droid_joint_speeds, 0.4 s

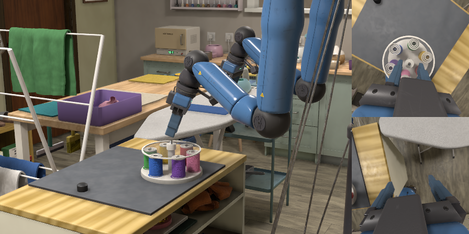R joints 17 2 123 6 -105 -14, 474 -312 185, 35 -1 -94, -1 -100 0, 94. L joints -21 -3 121 -13 -103 37, 447 126 148, 32 12 -94, 35 -94 0, 41. Torso joints 821. Base. Camera -383 1543 604, 48 -84 -24, -87 -50 -1

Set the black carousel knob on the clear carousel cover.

[0.00, 0.01, 0.02, 0.00, -0.03, 0.00, 0.00, 0.00, 0.01, 0.03, 0.00, -0.03, -0.01, 0.56, 0.005, 0.000, 0.000, 0.000]
